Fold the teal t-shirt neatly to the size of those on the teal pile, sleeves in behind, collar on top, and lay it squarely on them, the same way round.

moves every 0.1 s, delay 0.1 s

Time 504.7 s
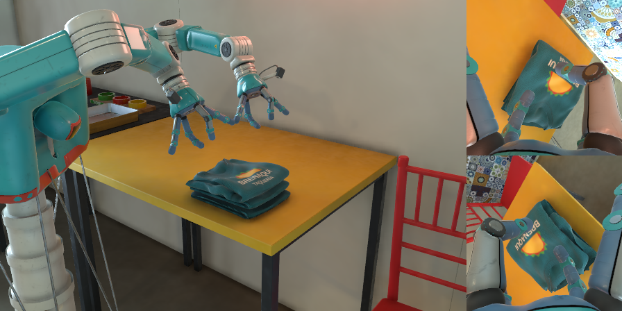C521 R483587506547582467448556564039t500474623i594500610m500526623r405500610e441523456 L519587546533581451558442443040t500527623i596500608m500473623r405500610e450540624

hold
hold
R499497500t500491500m500509500 L498497501t500508500m500492500
R498495499501501501500t500482500m500518500 L497495502500500501500t500517500m500484500
R498493498t500476500m500525500 L496494503t500524500m500477500
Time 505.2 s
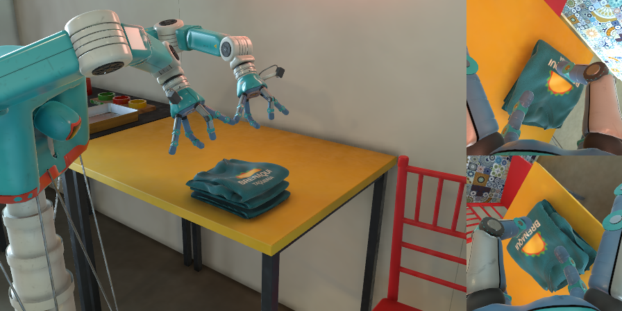C521 R483586506547582467448556565055t500465623i594500610m500533623r405500610e441523455 L518586547532581452558443443054t500534623i596500608m500467624r405500610e450539624

R499493498t500474500m500528500 L496493504501501500500t500526500m500473500
R499493498500501501500t500473500m500528499 L495493504501501500500t500528499m500472499
R499493498501502501500t500478500m500523499 L495492505501501501500t500521500m500476499
R499492497501502501500 L495492505
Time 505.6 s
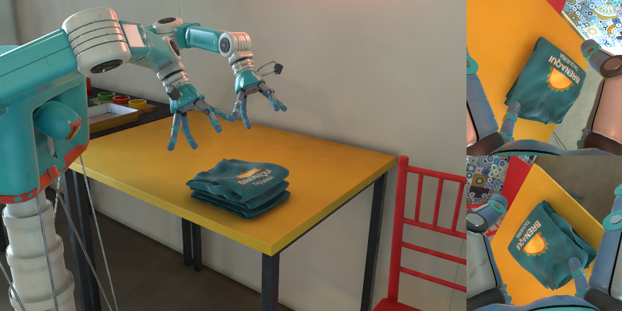C521 R483584505545583467448554566121t500432623i594500610m500566624r405500610e441522454 L517584548531582452558444441119t500567623i596500608m500435624r405500610e449538626

R499491497501502501500t500494500i503500497 L495491505501501501500t500505500
R498491497 L493491505t500502500
R498491498501501501500t500501500 L493491505501501501500
R498491498501502502500t500501500 L494490506501501501500
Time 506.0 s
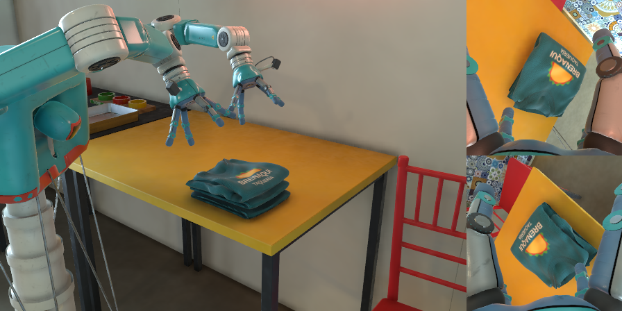C521 R483581504543584467449553568126t500426623i594500610m500573623r405500610e440521453 L515581550530583453558445440126t500573623i596500608m500427623r405500610e448536627

R499490497501502502500 L494490506501501501500
R499490496501502501500 L494490506501501501500
R498490496501502501500 L493490506501501501500
R498490497501502502500 L493490506501501501500
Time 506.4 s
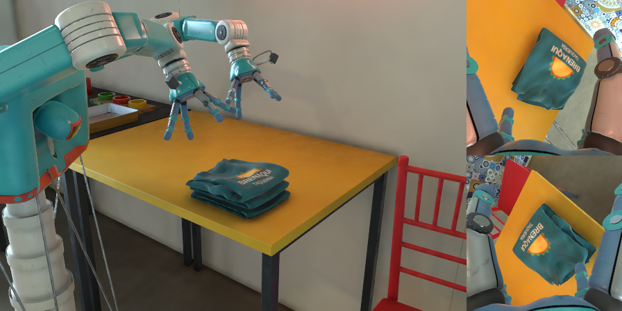C521 R482577502540586468450550571126t500427623i594500610m500573623r405500610e439519451 L512577553528584454558447438126t500573623i596500608m500427623r405500609e447534630

R499490498501502502500 L493490506501501501500
R499490497 L493490506501501501500
R498490497501501501500 L493490506501501501500
R498491497501502501500 L494490505501501501500
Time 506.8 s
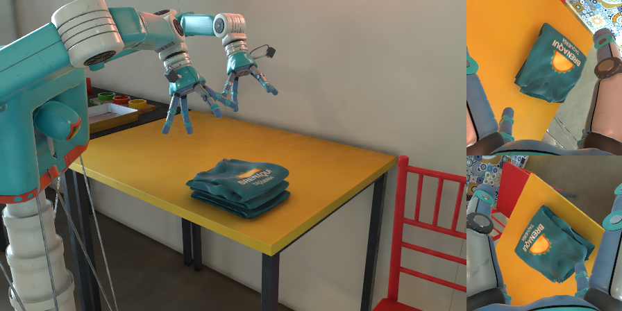C521 R482574501538587468450548572126t500427623i594500610m500573623r405500610e439518451 L510574556526585455558448437126t500573623i596500608m500427623r405500609e445533631

R499491497501502501500 L494491505501501501500
R499491497501502502500 L494491506501501501500
R498491498 L494491506501501501500
R498492498501501501500 L495491504
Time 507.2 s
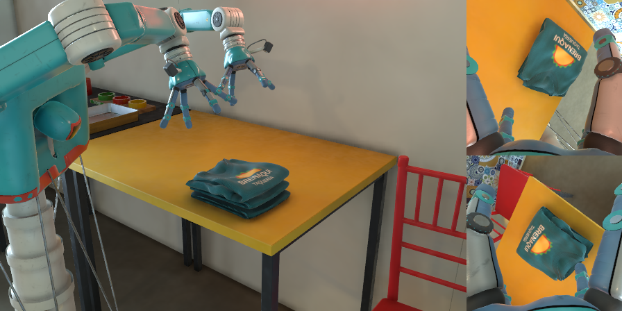C521 R482570500535588468451546574126t500427623i594500610m500573623r405500609e438517449 L508570559524586456558451435126t500573623i596500608m500427623r405500609e444531633

R498493498501501501500 L495492504501501500500
R499493497501502501500 L495493504501501501500
R499493498 L495493504
R499494498500501501500 L496494504
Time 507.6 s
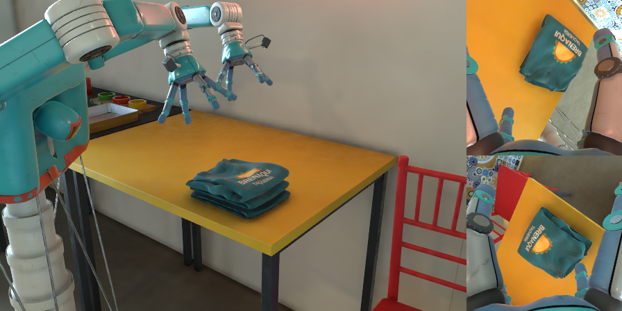C521 R482568499533589469452544576126t500427623i594500610m500573623r405500609e437516449 L506568560523587456557452434126t500573623i596500608m500427623r405500609e443530634

R499495499 L497495503501501500500
R499496499 L498496501
R499498500501500500500 L498498500500500500500
hold
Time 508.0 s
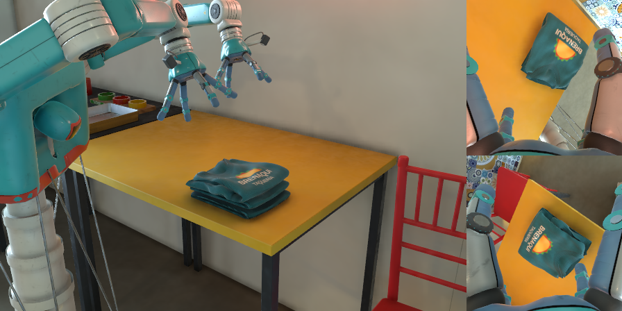C521 R482567499532590469452543576126t500427623i595500610m500573623r405500609e437516448 L506567561522587457557452433126t500573623i596500608m500427623r405500609e442529635

L499499500
R499498500
hold
hold
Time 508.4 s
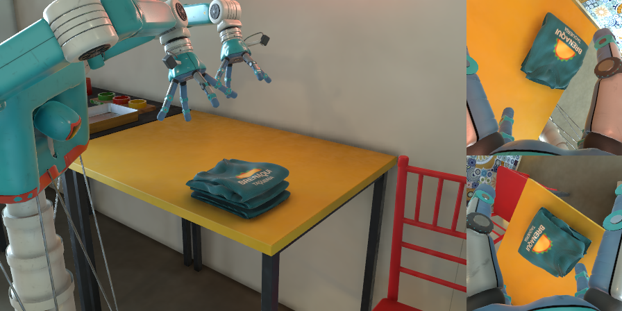C521 R482567499532590469452543577126t500427623i595500610m500573623r405500609e437516448 L506567561522587457557452433126t500573623i596500608m500427623r404500609e442529635

hold
hold
hold
hold
